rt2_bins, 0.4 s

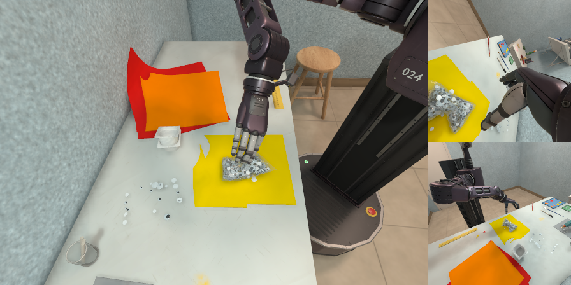R 458 -180 171, 26 -16 -95, 63 77 4, 81, tips 13 -11 103, 18 88 105, 3 89 105, -10 90 102, -24 88 86. Camera 677 17 564, -33 -50 -80, -78 62 -6

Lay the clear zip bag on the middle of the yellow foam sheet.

1 128 128 128 128 128 128 1 128 128 128 128 128 128 128 128 128 128 128 128 128 128 128
